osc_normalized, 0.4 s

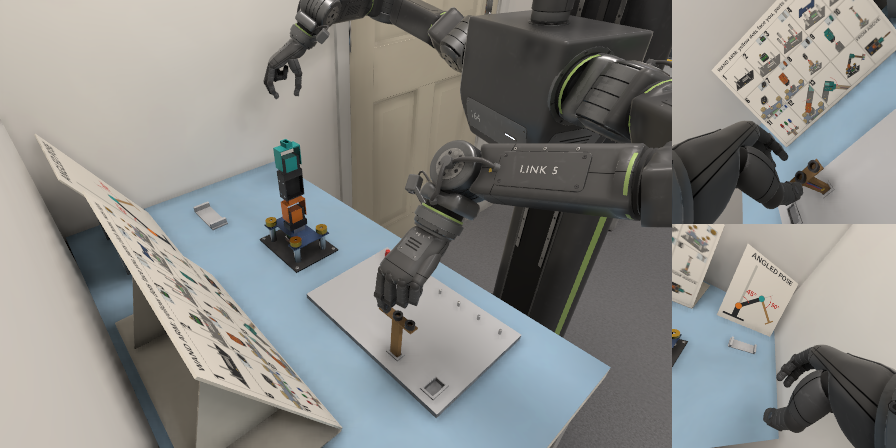R 476 -329 252, 0 0 -100, 99 -14 0, 35, tips 13 15 105, 20 62 105, 6 63 106, -8 34 55, -18 33 50. L 442 270 122, 0 0 -100, -93 -38 0, 19, tips 13 -18 104, 13 -62 105, 5 -37 63, -8 -34 55, -18 -33 50. Base. Camera 634 656 557, -21 -79 -57, -96 29 -4

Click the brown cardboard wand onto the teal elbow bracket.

[-0.001, -0.019, -0.149, 0.001, 0.003, 0.125, 0.13, 0.000, 0.000, 0.000, 0.000, 0.000, 0.000, 0.000, 0.000, 0.000, 0.000, 0.000, 0.000, 0.000, 0.000, 0.000, 0.000, -0.002, 0.001, 0.000, 0.000, 0.000, 0.53, 0.000, 0.000, 0.000, 0.000, 0.000, 0.000, 0.000, 0.000, 0.000, 0.000, 0.000, 0.000, 0.000, 0.000, 0.000, 0.000, 0.000, 0.000]
